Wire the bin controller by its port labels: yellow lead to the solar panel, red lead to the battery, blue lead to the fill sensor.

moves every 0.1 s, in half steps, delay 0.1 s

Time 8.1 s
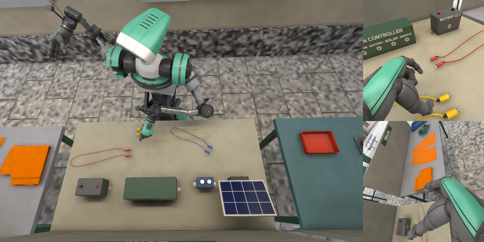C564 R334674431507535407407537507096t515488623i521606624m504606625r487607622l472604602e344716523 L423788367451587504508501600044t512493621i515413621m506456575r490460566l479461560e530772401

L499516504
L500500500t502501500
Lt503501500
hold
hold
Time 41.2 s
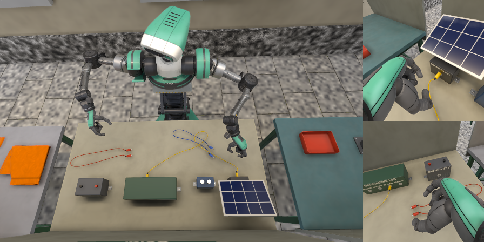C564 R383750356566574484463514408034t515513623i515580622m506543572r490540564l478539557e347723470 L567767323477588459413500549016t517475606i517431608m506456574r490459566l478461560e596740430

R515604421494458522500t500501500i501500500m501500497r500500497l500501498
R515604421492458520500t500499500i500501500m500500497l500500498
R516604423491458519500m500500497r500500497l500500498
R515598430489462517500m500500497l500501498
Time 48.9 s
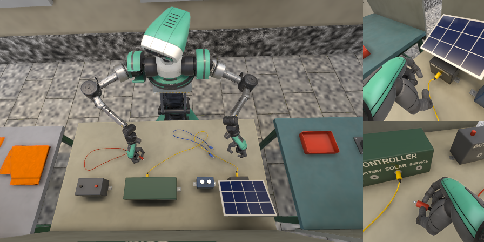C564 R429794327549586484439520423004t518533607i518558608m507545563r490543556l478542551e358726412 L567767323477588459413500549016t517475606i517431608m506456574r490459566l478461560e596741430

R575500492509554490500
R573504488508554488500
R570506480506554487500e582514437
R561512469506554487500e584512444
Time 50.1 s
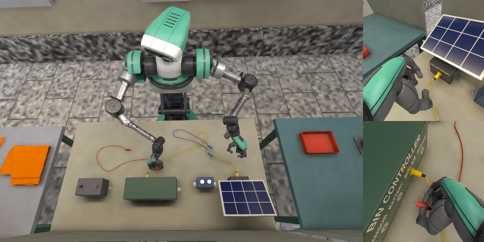C564 R455799310539580454409541493004t518533607i518558608m507545563r490543556l478542551e395735386 L567767323477588459413500549016t517475606i517431608m506456574r490459566l478461560e596741430

R501498493
R501496482503500500500
R502494474506500500500
R502496472
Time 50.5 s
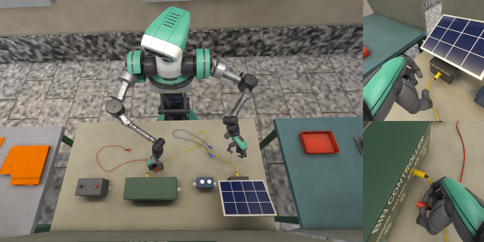C564 R455799308539580455409541494004t517533607i518558608m507545563r490543556l478542551e396735385 L567767323477588459413500549016t517475606i517431608m506456574r490459566l478461560e596741430

R502498474
R499500480
R498498485e513494495
R499498486
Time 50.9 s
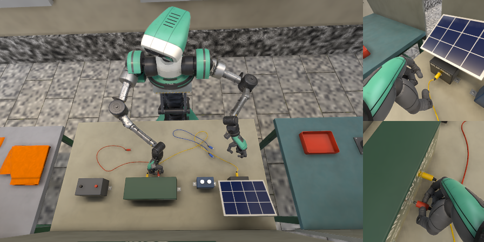C564 R455799303539581456409541494004t517533607i518558608m507545563r490543556l478542551e400735384 L567767323477588459413500549016t517475606i517431608m506456574r490459566l478461560e596741430

R499498489
hold
Ri501493497
Rt502507496i502492496
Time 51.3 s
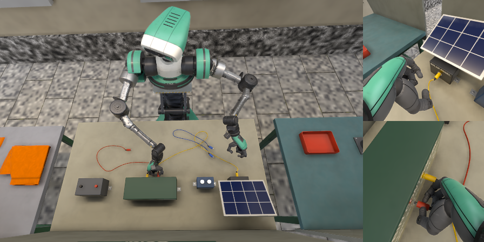C564 R455798301539581456409541494004t517533607i518558608m507545563r490543556l478542551e402734383 L567767323477588459413500549016t517475606i517431608m506456574r490459566l478461560e596741430

Rt502509495i502491495
Rt502512494i502488493
R501500496500502500500t503516491i503484490
R502500491t503519489i504482488
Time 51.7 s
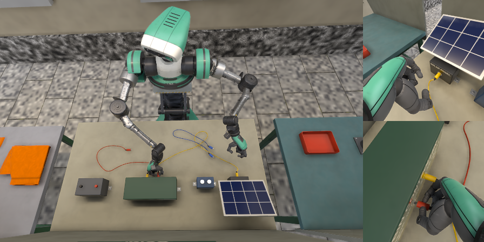C564 R455799301539581456409541494003t517533607i518558608m507545563r490543556l478542551e402734383 L567767323477588459413500549016t517475606i517431608m506456574r490459566l478461560e596741430

R502500489500502500500
R501500484
R503502481497502500500
R504502484
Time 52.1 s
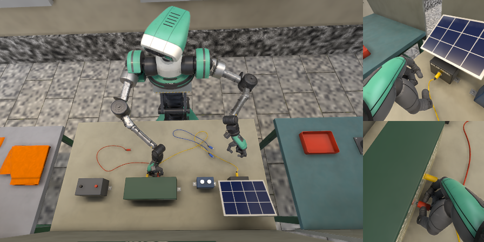C564 R455799300538581456409541495003t516534606i518558608m507545563r490543556l478542551e404734383 L567767323477588459413500549016t517475606i517431608m506456574r490459566l478461560e596741430

hold
R502498491500500500500
hold
hold
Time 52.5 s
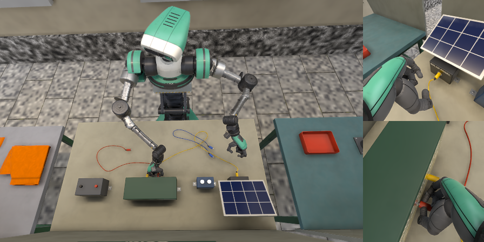C564 R455799299538581455409540496003t515534606i518558608m507545563r490543556l478542551e405735383 L567767323477588459413500549016t517475606i517431608m506456574r490459566l478461560e596741430

R501498496t503513493i503486492
R501498499t501504498i501496498
R500500503t500499500i500501500
R500500506t500498500
Rt500497501i500502500
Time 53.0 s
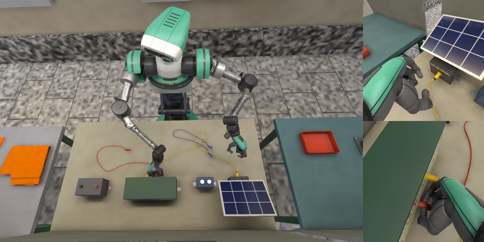C564 R455799299538581455409541496004t515534606i518559608m507545563r490543556l478542551e404735383 L567767323477588459413500549016t517475606i517431608m506456574r490459566l478461560e596741430

R502500504t500497500i500503500
R502498513500502500500t500495501i499506500m500499502r500499502l500499501
R501494523500504500500t501497500m500499506r500499504l500499504
R501494528500504500500t502499500l500499503
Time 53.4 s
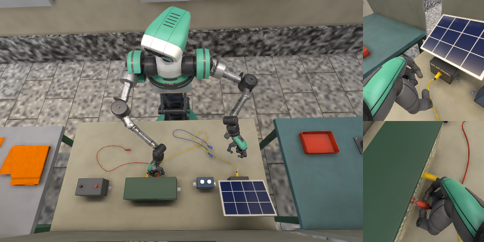C564 R456799301537581454409540497011t515529607i518564608m507544564r490542557l478541551e403735383 L567767323477588459413500549016t517475606i517431608m506456574r490459566l478461560e596741430

R501494525500504500500i500501499m500500506r500499506l501499505
R501496517500504500500m500500506r500500504l500500503
Rr500500503l500500503
Rr500500502
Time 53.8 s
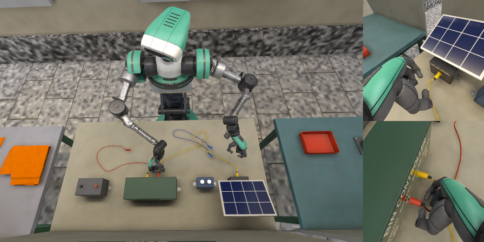C564 R456798305536581453409540499012t517528606i517566608m507544572r490541563l478540557e400735384 L567767323477588459413500549016t517475606i517431608m506456574r490459566l478461560e596741430

R500500500m499500501r500500502l501500501
Rt500503500i500498500r500499502l501499502
R501502501t501505500i501495500m500500501r500499502
R503504500
Ri500495500
